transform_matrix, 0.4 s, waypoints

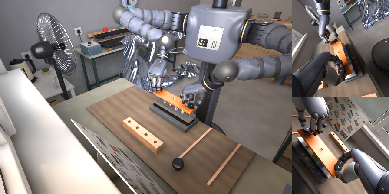R 442 -103 138, 0 0 -100, 99 14 0, 22, tips 14 29 124, 24 66 125, 6 64 125, -10 43 56, -22 42 51. L 478 84 137, 0 1 -100, 6 100 1, 22, tips 15 -28 124, 24 -64 125, 6 -66 126, -10 -43 56, -22 -42 51. Base. Camera 1083 281 596, -67 -48 -57, -58 81 -1
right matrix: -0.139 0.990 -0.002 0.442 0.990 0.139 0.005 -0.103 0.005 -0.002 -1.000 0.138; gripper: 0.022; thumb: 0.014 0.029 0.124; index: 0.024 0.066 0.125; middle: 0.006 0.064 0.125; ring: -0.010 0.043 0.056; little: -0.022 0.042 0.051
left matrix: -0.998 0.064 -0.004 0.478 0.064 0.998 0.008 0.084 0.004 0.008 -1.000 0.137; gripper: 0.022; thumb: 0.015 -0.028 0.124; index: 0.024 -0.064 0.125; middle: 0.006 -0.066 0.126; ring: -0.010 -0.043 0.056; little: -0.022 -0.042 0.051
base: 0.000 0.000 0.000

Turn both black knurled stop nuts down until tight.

right matrix: 0.687 0.727 -0.005 0.441 0.727 -0.687 0.004 -0.101 -0.001 -0.006 -1.000 0.138; gripper: 0.007; thumb: 0.018 0.045 0.119; index: 0.023 0.057 0.122; middle: 0.006 0.057 0.122
left matrix: -0.571 0.821 -0.002 0.479 0.821 0.571 0.001 0.085 0.002 -0.001 -1.000 0.136; gripper: 0.007; thumb: 0.015 -0.043 0.120; index: 0.023 -0.058 0.123; middle: 0.006 -0.057 0.123; ring: -0.011 -0.043 0.056; little: -0.021 -0.042 0.051
